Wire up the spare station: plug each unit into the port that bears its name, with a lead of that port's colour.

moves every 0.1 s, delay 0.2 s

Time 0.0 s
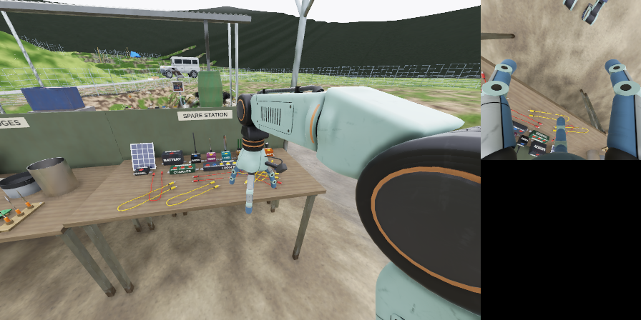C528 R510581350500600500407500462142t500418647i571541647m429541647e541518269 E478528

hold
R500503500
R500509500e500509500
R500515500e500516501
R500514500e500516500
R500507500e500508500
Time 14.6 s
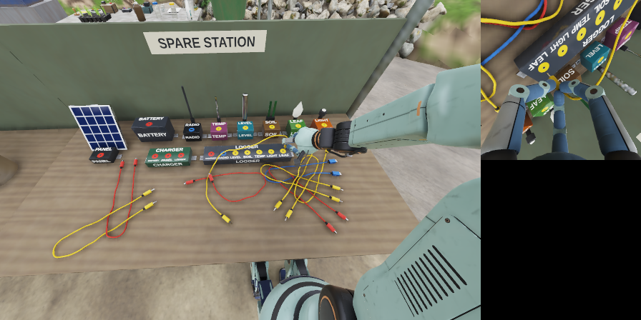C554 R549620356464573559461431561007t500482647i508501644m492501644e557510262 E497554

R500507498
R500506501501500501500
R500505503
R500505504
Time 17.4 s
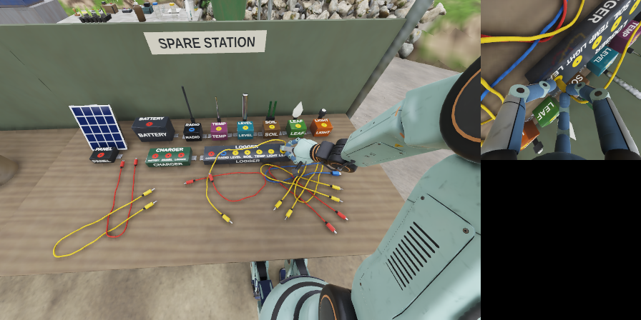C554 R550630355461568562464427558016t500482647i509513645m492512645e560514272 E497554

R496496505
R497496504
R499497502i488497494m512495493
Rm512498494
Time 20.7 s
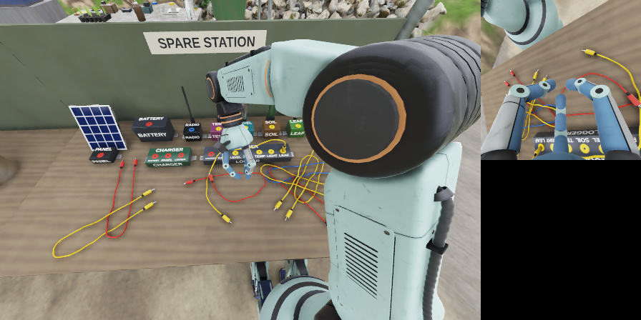C554 R502607311527579445443559556020t500482647i515509647m484509646e531522280 E497554

R464535477500493491500
R470540481
R481537489500500501500
R491530495
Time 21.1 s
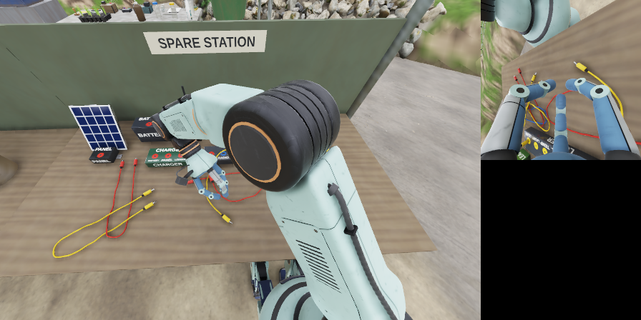C554 R486619300554569452449572547020t500482647i515509647m484509646e511534283 E497554

R497518498
R499508499
hold
R500501500500500500500
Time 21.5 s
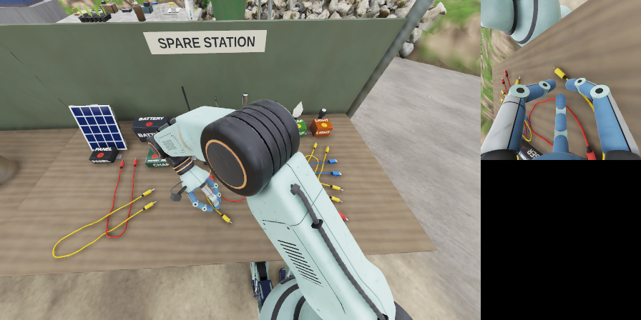C554 R480632297554569452449572546020t500482647i515509647m484509646e505540284 E497554

hold
hold
hold
R505506494500495500500
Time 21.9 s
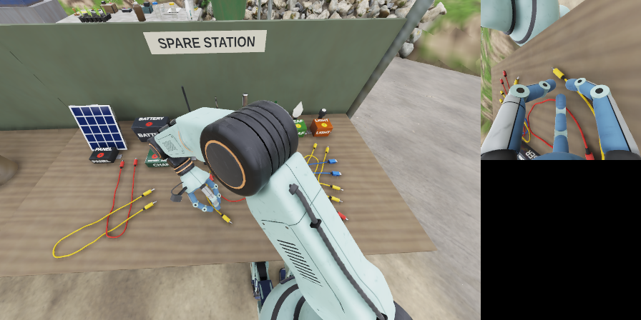C554 R480632297553569452449572546020t500482647i515509647m484509646e505541285 E497554

R509511489500491500500
R511512489500493500500
R511512491
R508512494
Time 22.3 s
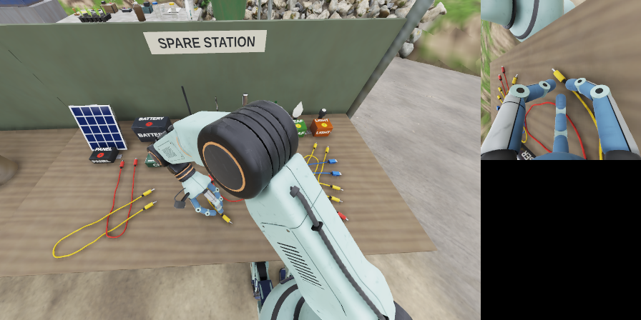C554 R483636294557569456445572542020t500482647i515509647m484509646e504540283 E497554

R505511496
R502508498
R500505500
R500504500i501503501
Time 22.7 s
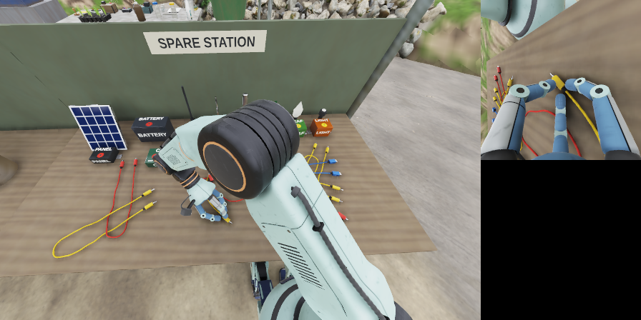C554 R486640292558569457445572541018t500482647i515507646m485507646e504539283 E497554

Rm500504502
Ri501506501m499505502
Rm499506502
Ri489497498m511497498
Ri481493491m519493491
Rm517494491
Ri488497494m512497494
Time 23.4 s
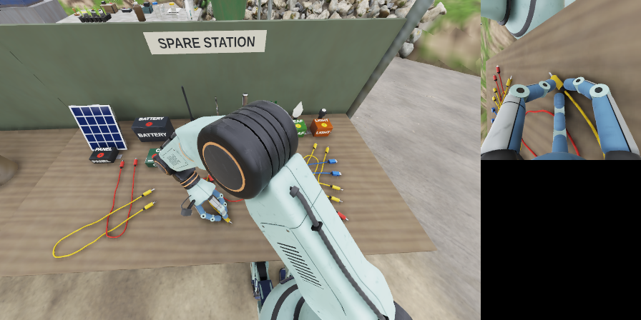C554 R485641292558569457444572542015t500482647i514505645m486505646e504540283 E497554

Ri490500495m511500495
hold
hold
hold
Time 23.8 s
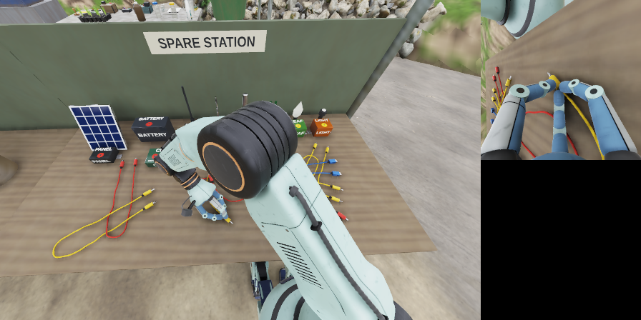C554 R486641292558569457444572541007t500482647i508501644m492501644e504540283 E497554

hold
hold
R502484500
R504467500
R510455501501501504500
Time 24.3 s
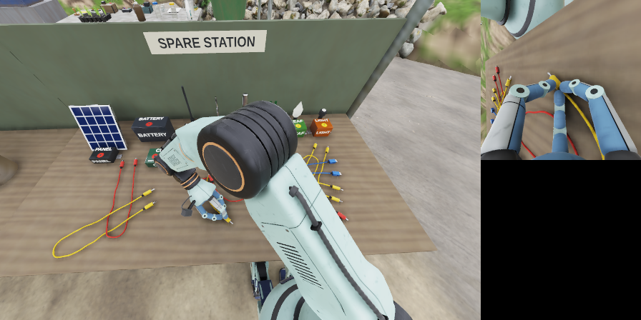C554 R486641292558569456445572541007t500482647i509502644m492502644e504540283 E497554

R517451503501503508500
R525450504501506513500
R530456505501509517500
R535460507502512520500
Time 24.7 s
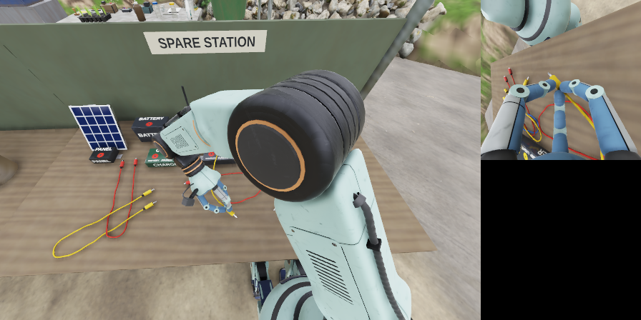C554 R491621292550575456440566544007t500482647i509502644m492502644e515528278 E497554

R539465509503514522500
R541470510506515522500
R542475510509516521500
R541479512511517519500
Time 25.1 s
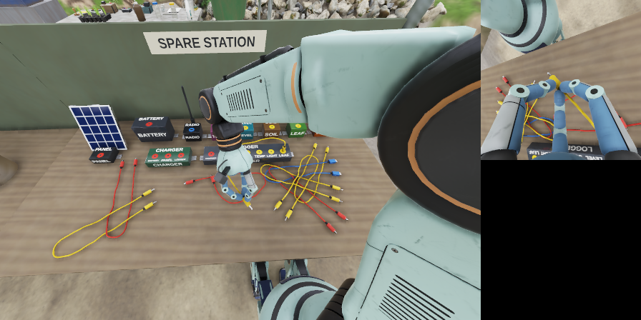C554 R505605296515587453432544559007t500482647i509502644m492502644e539512265 E497554

R541482514514517517500
R541485517517517515500
R540488519519517513500
R538490523521516511500
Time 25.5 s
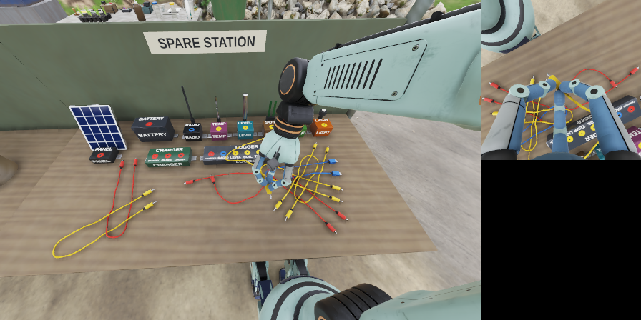C554 R522597302479593471442512580007t500482647i509502644m492502644e554505245 E497554

R537492527522514508500
R536494532522512505500
R534496536521510503500
R532499541520508502500
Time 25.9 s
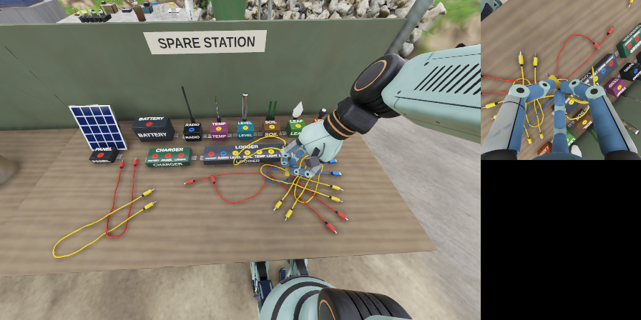C554 R538593313461592507462477590007t500482647i509502644m492502644e551503230 E497554

R529501545519506500500
R526502548517504498500
R523503550515503497500
R521506552514501497500
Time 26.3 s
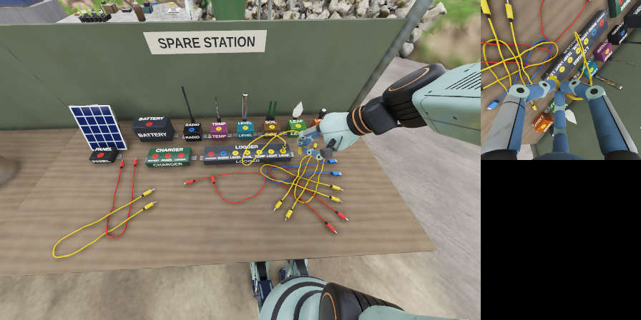C554 R552592332461584537473451583007t500482647i509502644m492502644e549503233 E497554

R519508554513501497500
R517510554511501496500
R515512553510500496500
R514515553509500496500
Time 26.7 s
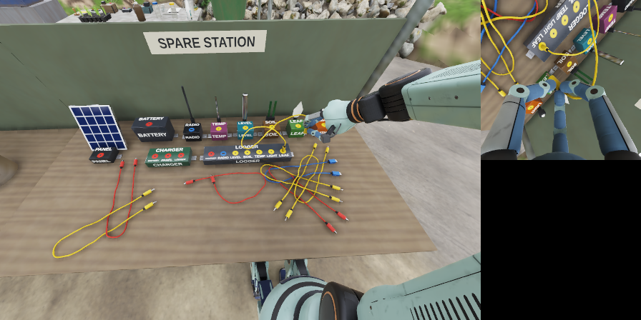C554 R561594355466577553472437573007t500482647i509502644m492502644e553505247 E497554

R513519552507500497500
R511525550504500498500
R508529544
R504530531
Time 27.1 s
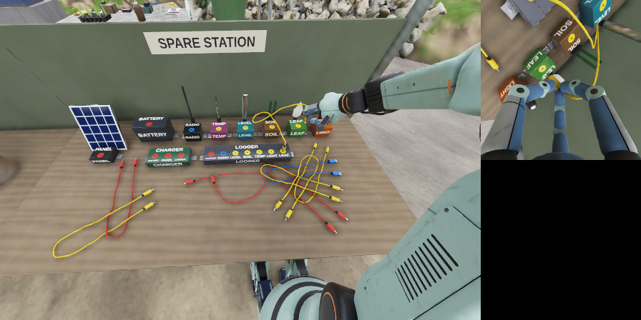C554 R569600377470573562468431565007t500482647i509502644m492502644e560511265 E497554

R501528517
R499518507
R498509503
hold
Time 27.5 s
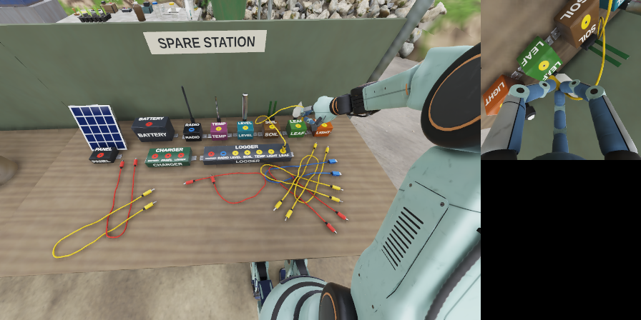C554 R571612388470573562468431565007t500482647i509502644m492502644e565519280 E497554

R499502501
hold
hold
hold
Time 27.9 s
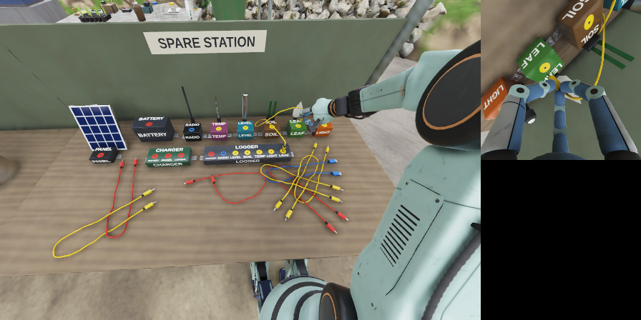C554 R571613389470572562468431565007t500482647i509502644m492502644e565520281 E497554

R499503499501500501500
R499506499502500502500
R499507500503499503500
R499507500503500503500
R500507502
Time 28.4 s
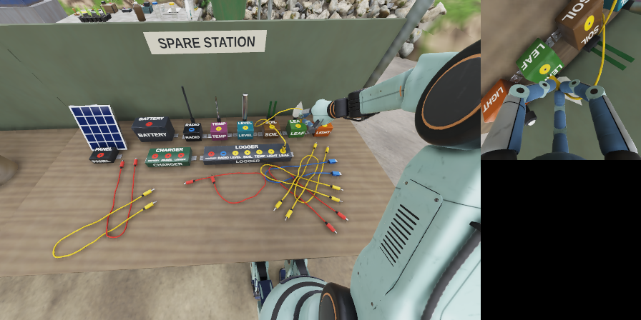C554 R570615389469571563469430564007t500482647i509502644m492502644e565521282 E497554

R500505504
R501504505
R501505504
R501507501
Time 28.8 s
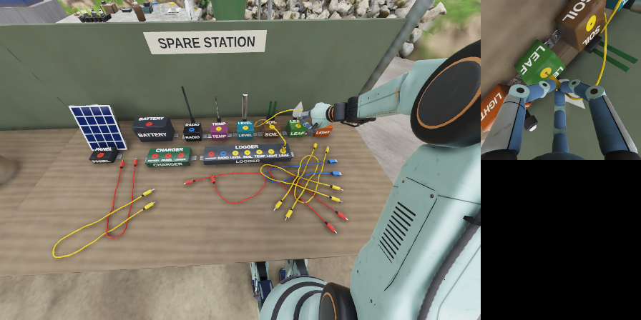C554 R570617389467569565471427562007t500482647i509502644m492502644e566522284 E497554

R501507498
R501505497
hold
hold
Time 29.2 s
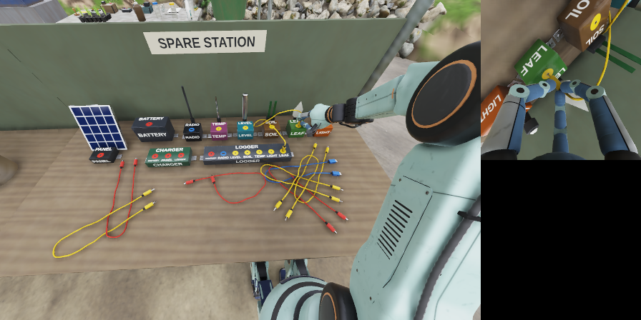C554 R571619390467568565471427562008t500482647i509503644m492503644e567523285 E497554

hold
R500505500
R500506500
hold
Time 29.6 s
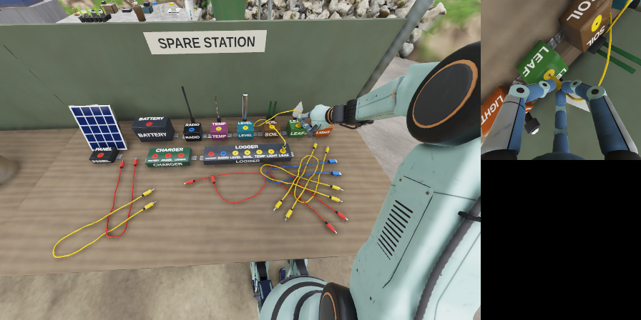C554 R571620390467568565471427562008t500482647i509504644m492504644e567523285 E497554

R500503500
hold
hold
R500508500
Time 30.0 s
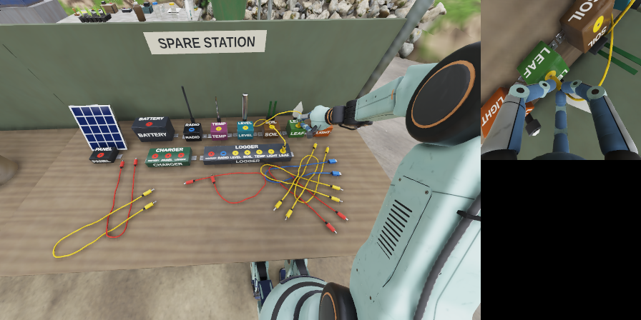C554 R571621390467568565471427562008t500482647i509504644m492504644e567523285 E497554

R501514499
R502518498
R502520497i489492494m510492494
R501516498i489493494m510493494
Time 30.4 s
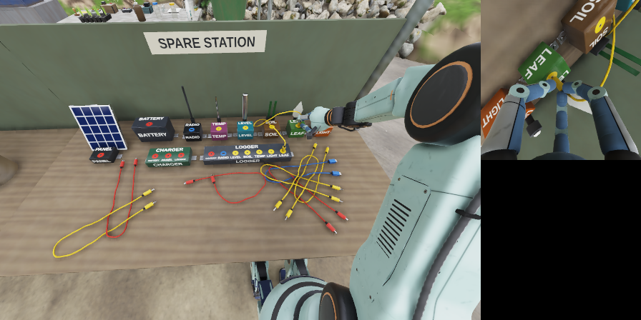C554 R571622390467568566471427561011t500482647i509508645m493508644e567524286 E497554

hold
hold
hold
R498506503
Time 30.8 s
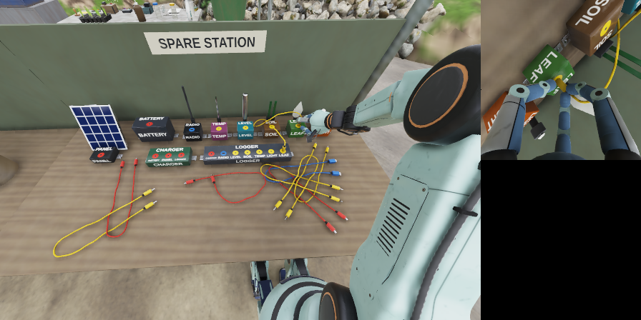C554 R572624389467567566471426561016t500482647i510513645m493513645e568525287 E497554

R496500505
R496497505
R496495504i489494495m510494495
Ri490499496m510498495
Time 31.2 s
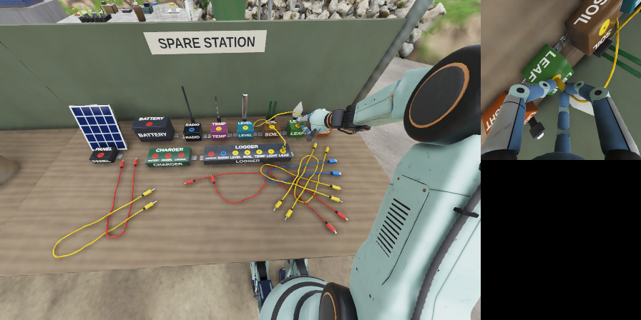C554 R571623389467568566471426561012t500482647i509509645m493509644e568524286 E497554

Ri491501497m510501496
hold
Ri492502497
Ri508505503m491505503
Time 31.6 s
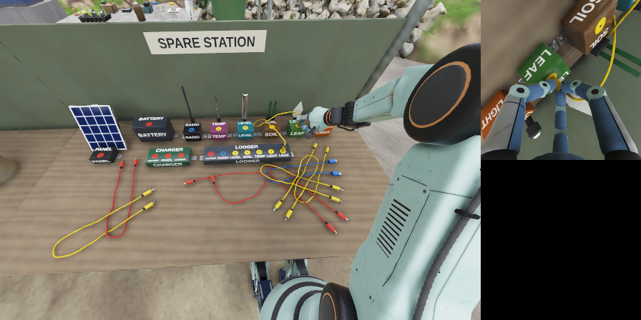C554 R570622390467569565471427562008t500482647i509504644m492504644e567524286 E497554

R500499500i509506503m490506503
R501496498i509506503m489506503
R505487489i504502501m495502501
R509478480500499499500i499500500m500499500
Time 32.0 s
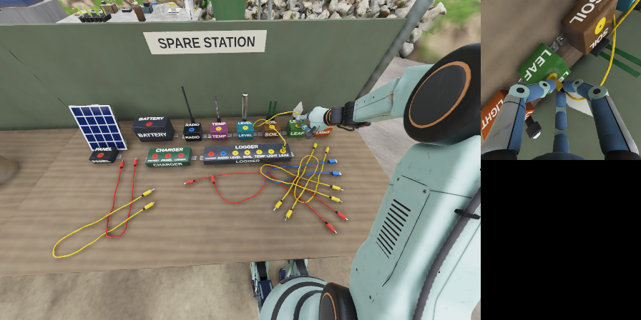C554 R570622390467569565471427562016t500482647i513508646m487508646e567524286 E497554

R507474476499495494500
R502476478497490488500
R496482483496485482500m501500500
R492487488495482477500
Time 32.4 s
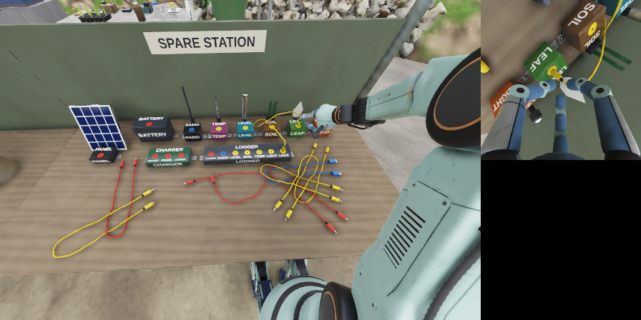C554 R573614383468570564466429561021t500482647i516509647m483509647e566518278 E497554

R489490490495481475500
R487491490496481475500
R485492489496481476500
R483493488497480476500
